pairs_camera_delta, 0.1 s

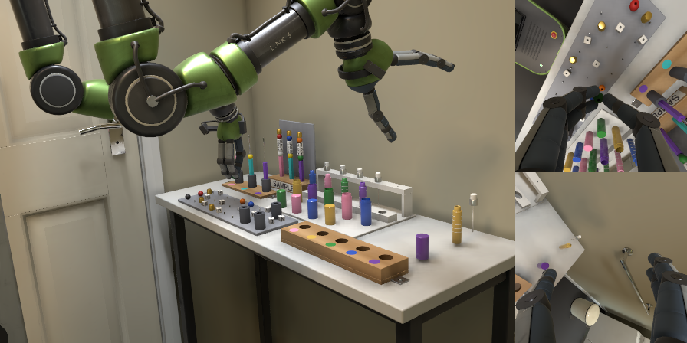R 273 -124 923, 81 45 38, 55 -80 -25, 126, tips 0 -75 146, 12 74 147, -12 74 147. L -59 1 1370, 8 96 25, 43 -26 87, 4, tips 0 10 145, 12 -11 147, -12 -11 147. Base. Camera 416, -7 -97 -24

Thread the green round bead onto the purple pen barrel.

R: position x=+1 y=+0 z=+1 index index_x=+0 index_y=+0 index_z=+0 middle middle_x=+0 middle_y=+0 middle_z=+0 | L: position x=+24 y=-57 z=+23 rotation rx=-0.3 ry=-0.1 rz=+0.3 grip=-4 thumb thumb_x=+0 thumb_y=-4 thumb_z=-2 index index_x=+0 index_y=+3 index_z=-1 middle middle_x=+0 middle_y=+3 middle_z=-2 | base forward=+0 left=+0 turn_left=+0.0
